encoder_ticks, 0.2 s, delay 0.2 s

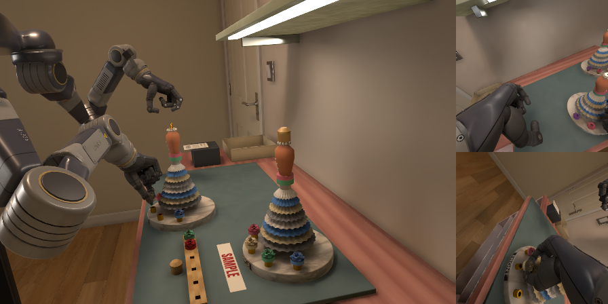R joints 42 53 -108 121 29 -59 2, 346 14 917, 34 -6 -94, 17 98 0, 11, tips 15 28 124, 16 62 126, 7 45 63, -10 42 56, -22 41 51. L joints 75 57 -56 125 70 -93 38, 409 234 1102, 0 -34 -94, -100 0 0, 22, tips 17 -21 107, 17 -72 108, 6 -44 74, -10 -40 66, -21 -39 60. Torso joints 630. Base. Camera 422 -805 1245, 16 95 -27, 98 -19 -7
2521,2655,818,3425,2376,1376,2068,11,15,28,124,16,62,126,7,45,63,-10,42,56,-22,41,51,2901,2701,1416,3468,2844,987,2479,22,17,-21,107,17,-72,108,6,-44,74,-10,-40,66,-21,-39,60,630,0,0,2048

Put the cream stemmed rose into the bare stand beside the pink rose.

2524,2651,810,3415,2370,1387,2064,0,16,36,122,17,53,123,7,45,63,-10,41,56,-21,41,52,2901,2701,1416,3469,2844,987,2479,22,16,-21,107,16,-73,108,6,-44,74,-10,-40,66,-21,-39,60,630,0,0,2048
